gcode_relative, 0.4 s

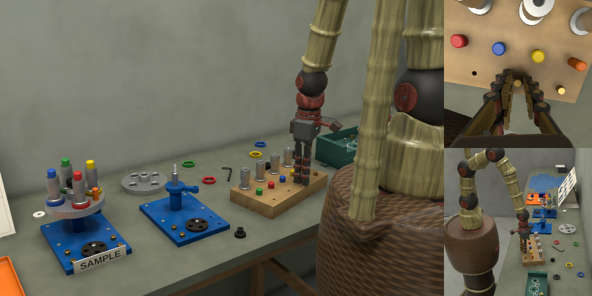R 411 -6 62, -1 0 -100, 58 -82 -1, 17. Base. Camera -548 717 618, 84 -40 -37, -43 -90 1

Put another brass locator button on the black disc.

G91 G1 X0.1 Y0.2 Z0.3 A0.0 B0.0 C0.0 S0.0
